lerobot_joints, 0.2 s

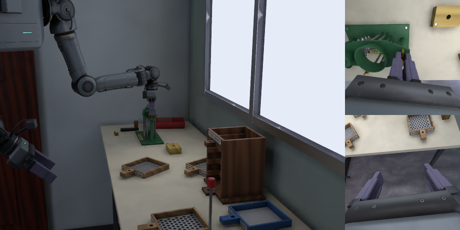R joints 22 45 -46 94 -38 -8 -141, 502 -148 990, 39 63 -67, 85 -52 0, 94. L joints 2 11 71 89 9 -100 141, 166 685 968, 0 0 -100, 65 -76 0, 9. Torso joints 630. Base. Camera 1436 -737 1408, -61 76 -23, 78 62 0
{"right_j1.pos": 22.0, "right_j2.pos": 45.5, "right_j3.pos": -46.0, "right_j4.pos": 94.1, "right_j5.pos": -38.1, "right_j6.pos": -8.4, "right_j7.pos": -141.0, "right_grip.pos": 100, "left_j1.pos": 2.1, "left_j2.pos": 10.9, "left_j3.pos": 71.1, "left_j4.pos": 88.9, "left_j5.pos": 8.8, "left_j6.pos": -99.8, "left_j7.pos": 140.6, "left_grip.pos": 10, "t1.pos": 629.7, "forward.pos": 0.0, "left.pos": 0.0, "turn_left.pos": 0.0}

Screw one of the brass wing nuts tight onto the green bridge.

{"right_j1.pos": 22.0, "right_j2.pos": 45.5, "right_j3.pos": -46.0, "right_j4.pos": 94.1, "right_j5.pos": -38.1, "right_j6.pos": -8.4, "right_j7.pos": -141.0, "right_grip.pos": 100, "left_j1.pos": 2.1, "left_j2.pos": 10.8, "left_j3.pos": 71.1, "left_j4.pos": 88.9, "left_j5.pos": 9.0, "left_j6.pos": -99.7, "left_j7.pos": 140.7, "left_grip.pos": 0, "t1.pos": 629.7, "forward.pos": 0.0, "left.pos": 0.0, "turn_left.pos": 0.0}
